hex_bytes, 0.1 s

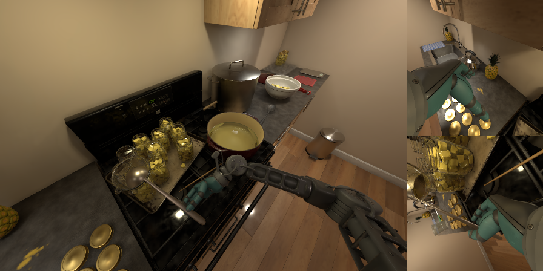R -55 492 141, -57 -8 -82, -49 83 26, 24, tips 15 27 124, 21 66 125, 4 67 125, -12 68 122. L -382 215 18, -17 86 49, 89 -7 44, 96, tips 15 12 123, 21 -106 124, 4 -106 125, -13 -107 122. Base. Head -21 46. Camera 611, 0 72 70, 100 0 0

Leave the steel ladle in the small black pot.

800800800800800800BA0800800800800800800800800800800800800800800800800800800000800800800800800800800800800800800800800800800800800
